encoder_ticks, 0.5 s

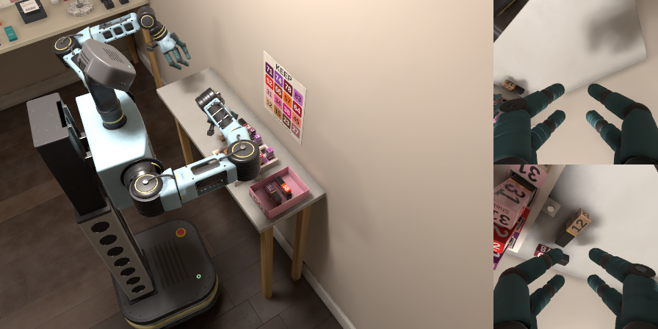R joints 89 6 -95 100 66 -68 -36, 426 140 87, 33 32 -89, -71 70 -1, 28, tips 19 -22 131, 19 23 131, -19 23 131, -19 -22 131. L joints 89 114 -76 122 107 -74 -110, 375 430 188, 41 -23 -88, 48 88 0, 26, tips 19 21 131, 19 -21 131, -19 -21 131, -19 21 131. Torso joints 586. Base. Camera 76 -933 1228, 23 58 -78, 91 -42 -4
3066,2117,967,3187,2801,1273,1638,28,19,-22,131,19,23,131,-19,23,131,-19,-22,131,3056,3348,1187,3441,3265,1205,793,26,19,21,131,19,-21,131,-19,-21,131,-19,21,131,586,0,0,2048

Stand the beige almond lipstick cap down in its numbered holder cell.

3041,2001,923,3192,2619,1066,2149,26,19,-21,132,19,21,131,-19,21,131,-19,-21,132,3056,3348,1187,3442,3265,1205,794,27,19,21,131,19,-21,131,-19,-21,131,-19,21,131,586,0,0,2048
